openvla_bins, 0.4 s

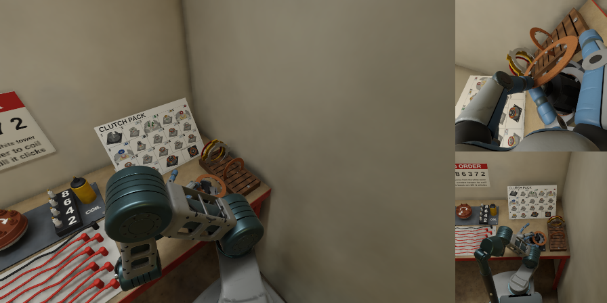R -114 130 728, 43 -39 81, -34 77 55, 0, tips 0 -7 156, 98 0 155, 0 8 157, -97 0 156. Base. Camera 1565, 0 -77 -64

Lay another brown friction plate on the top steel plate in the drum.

102 136 127 140 129 72 0 128 128 128 128 128 128 128 128 128 128 128 128 128 128 128
